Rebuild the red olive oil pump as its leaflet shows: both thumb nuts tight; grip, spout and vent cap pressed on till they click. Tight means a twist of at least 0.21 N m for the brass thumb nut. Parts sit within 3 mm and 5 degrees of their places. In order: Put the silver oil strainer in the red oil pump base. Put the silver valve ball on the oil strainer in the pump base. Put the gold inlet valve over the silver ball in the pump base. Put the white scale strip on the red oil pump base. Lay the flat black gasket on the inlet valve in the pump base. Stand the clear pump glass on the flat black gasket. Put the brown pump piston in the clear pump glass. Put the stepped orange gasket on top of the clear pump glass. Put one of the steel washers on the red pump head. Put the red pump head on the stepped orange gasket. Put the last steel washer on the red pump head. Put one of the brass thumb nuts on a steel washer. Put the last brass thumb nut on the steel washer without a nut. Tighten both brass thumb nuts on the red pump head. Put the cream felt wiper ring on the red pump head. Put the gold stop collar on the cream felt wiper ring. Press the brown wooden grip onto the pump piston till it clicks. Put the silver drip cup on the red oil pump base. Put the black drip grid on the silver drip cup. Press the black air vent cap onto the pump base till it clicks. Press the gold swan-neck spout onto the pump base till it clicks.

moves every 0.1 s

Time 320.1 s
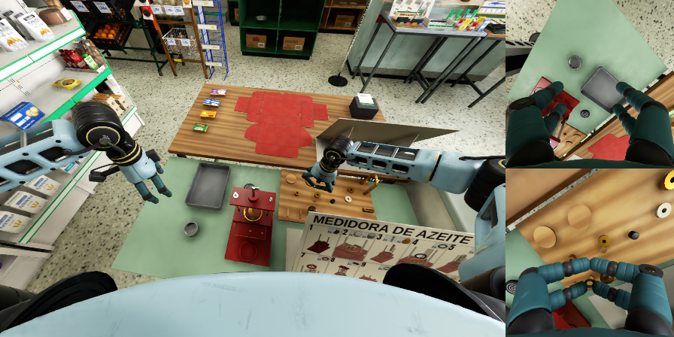C557 R565651329500600501581501441000t519494608i519507608m481511609r481489609e613562279 L433607305500600500448500586073t519544631i519456631m481456631r481544631e377552252

R461455476499511500500
R461456475498511500500
R460456476499511500500
R459457475499511500500
R458458475499511500500
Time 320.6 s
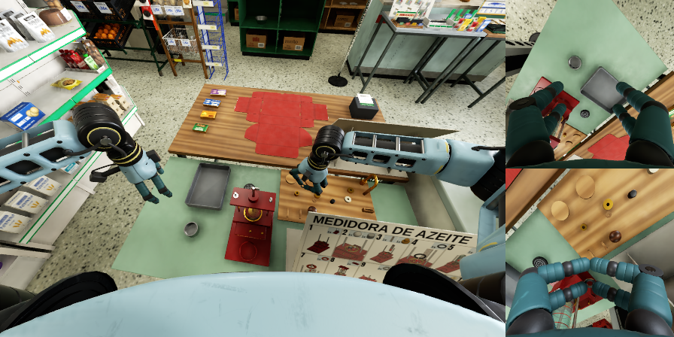C557 R547632319500600501570501428000t519494608i519507608m481511609r481489609e611557281 L433608305500600500448500586073t519544631i519456631m481456631r481544631e377552252

R457460474499511500500
R456463474499511500500
R455469472499510501500e473491524
R456477471499510501500
R463488474499508500500
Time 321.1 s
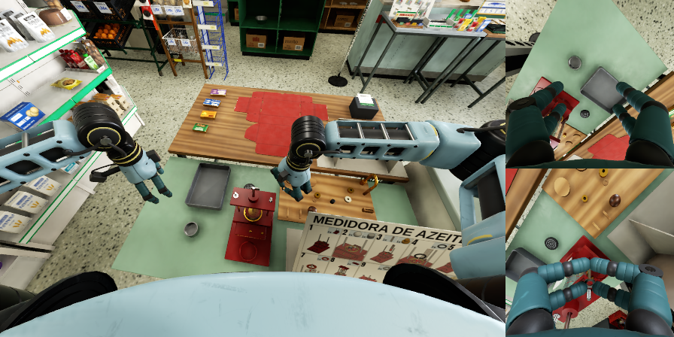C557 R527616307500600501557501418000t519494608i519507608m481511609r481489609e602554291 L433608305500600500448500586073t519544631i519456631m481456631r481544631e377552252

R472496478499506500500
R484500486
hold
R499500498
hold
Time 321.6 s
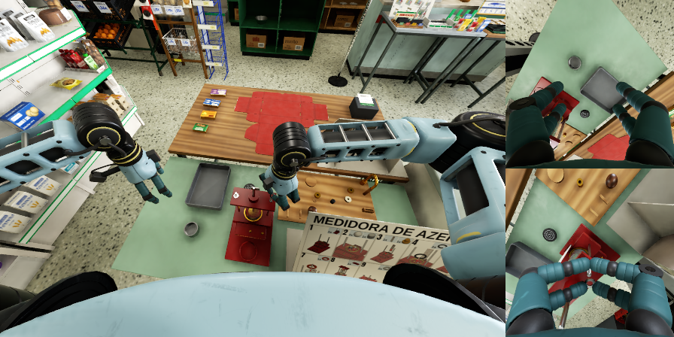C557 R520615301500600500552500415000t519494608i519507608m481511609r481489609e596554295 L433607305500600500448500586073t519544631i519456631m481456631r481544631e377552252

hold
hold
hold
R500504499499500502500
R500508499499500503500
R500511499499500504500
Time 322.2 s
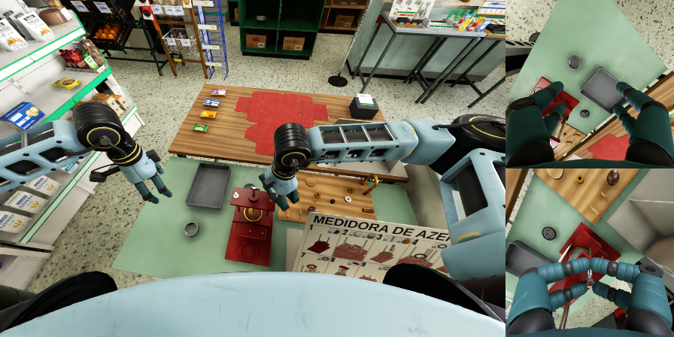C557 R519617302498600499553500415000t519494608i519507608m481511609r481489609e596555294 L433607305500600500448500586073t519544631i519456631m481456631r481544631e377552252

R500510499
hold
hold
hold
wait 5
R501502499
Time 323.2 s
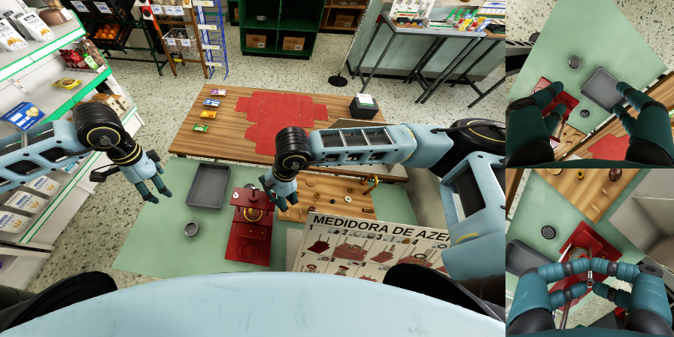C557 R519619302496600499553501415000t519494608i519507608m481511609r481489609e597556294 L433607305500600500448500586073t519544631i519456631m481456631r481544631e377552252

R502503499
R502505499
R501505499
hold
R501502499
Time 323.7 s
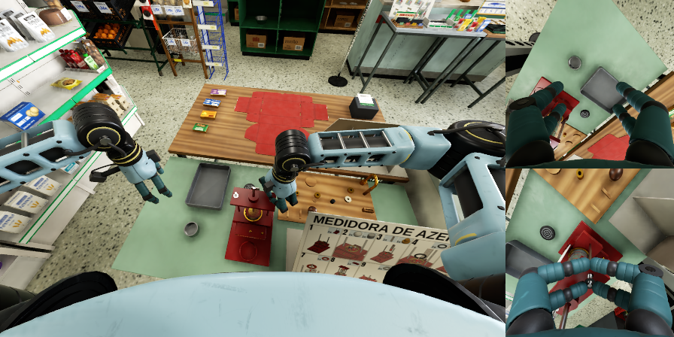C557 R519621302496600499553501415000t519494608i519507608m481511609r481489609e597557294 L433607305500600500448500586073t519544631i519456631m481456631r481544631e377552252

hold
hold
hold
hold
hold
hold
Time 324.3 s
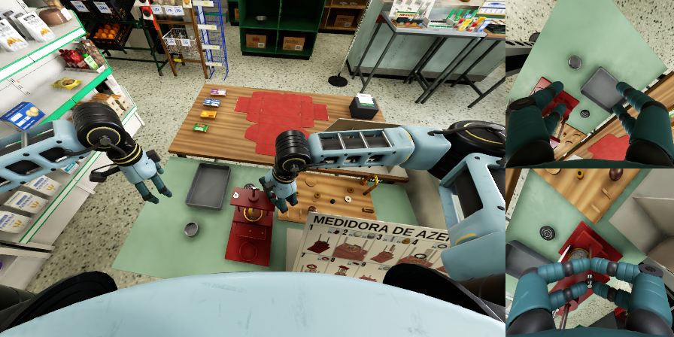C557 R520621302496600499553501415000t519494608i519507608m481511609r481489609e597557294 L433607305500600500448500586073t519544631i519456631m481456631r481544631e377552252

hold
hold
hold
R502503499
R502507499
R501509499
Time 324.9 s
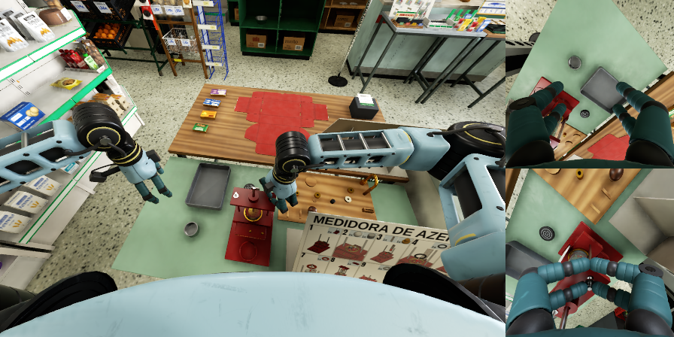C557 R520623302496600499552501415000t519494608i519507608m481510609r481489609e597558293 L433607305500600500448500586073t519544631i519456631m481456631r481544631e377552252

R501509498
R501506498
hold
hold
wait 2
Rt500497500i500502500m500499498r500501498
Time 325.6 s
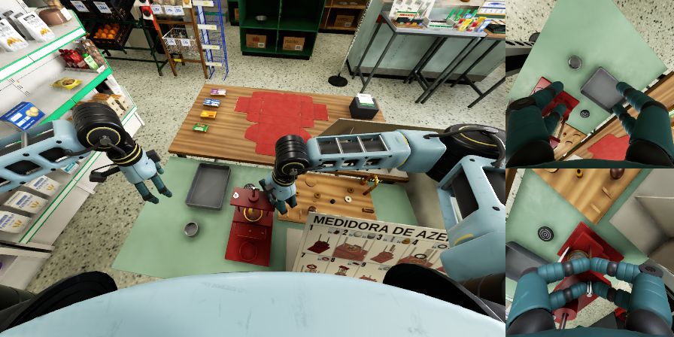C557 R520625301496600499552501415000t519494608i519507608m481510609r481489609e597559293 L433607305500600500448500586073t519544631i519456631m481456631r481544631e377552252

R501500499500500500500t500491501i500508501m500505500r500495500
Rt500491500i500512501m500509500r500491500
Rt500489501i500511501m500509501r500491501
Rr500494500
hold
